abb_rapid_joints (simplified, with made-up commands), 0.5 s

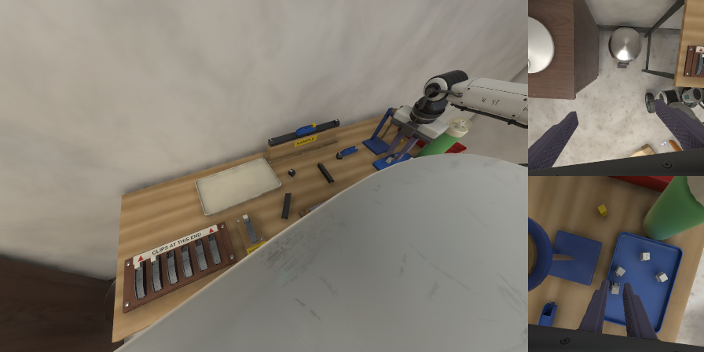R joints 87 108 -101 87 -97 74 75, 235 -706 848, -1 -16 -99, -100 6 0, 24. L joints 15 122 -4 99 122 -97 6, 322 493 1125, 0 0 -100, 0 -100 0, 128. Torso joints 350. Base. Head -35 52. Camera 131 -43 1311, 50 -35 -79, -57 -82 0
T_ROB_R: MoveAbsJ [86.9,107.8,-101.0,87.0,-97.3,73.7,74.9], v10, fine, tool0;
T_ROB_R: g_MoveTo 23.8;
T_ROB_L: MoveAbsJ [15.5,121.6,-3.9,99.0,122.4,-97.4,5.7], v10, fine, tool0;
T_ROB_L: g_MoveTo 128.0;
Set_torso [349.6];
Set_base [0.0,0.0,0.0];
Set_head [-34.9,52.1];

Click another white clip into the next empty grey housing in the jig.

T_ROB_R: MoveAbsJ [86.0,106.8,-103.0,86.1,-96.8,71.2,76.1], v30, fine, tool0;
T_ROB_R: g_MoveTo 0.0;
